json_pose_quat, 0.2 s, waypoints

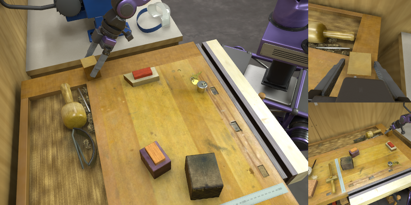R 583 575 43, 38 51 -77, 80 -60 0, 76. Camera 44 1041 649, 33 -54 -78, -88 -47 -5
{"arm": {"position": [0.583, 0.575, 0.043], "rotation": [0.151, -0.842, -0.420, -0.301], "gripper": 0.076}}

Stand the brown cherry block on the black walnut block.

{"arm": {"rotation": [0.151, -0.842, -0.420, -0.302], "gripper": 0.037}}
